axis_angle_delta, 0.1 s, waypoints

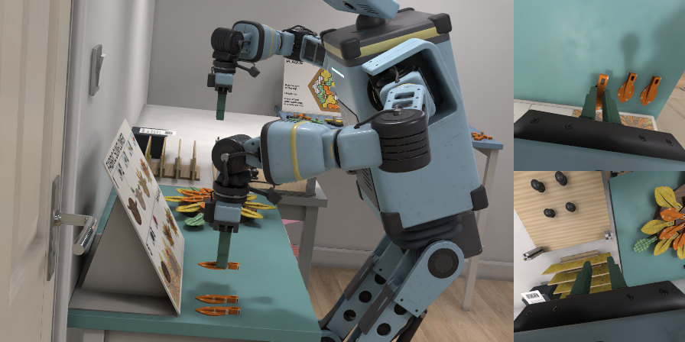R 404 -355 203, 0 0 -100, 1 100 0, 28. L 410 459 58, 1 0 -100, 9 100 0, 12. Base. Camera 513 1969 587, -10 -97 -22, -99 7 11

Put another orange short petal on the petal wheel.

right position: 0.0 0.0 0.0
left position: -0.1 -2.1 2.2; rotation: 0.03 0.03 -1.00 7.1; gripper: 0.7
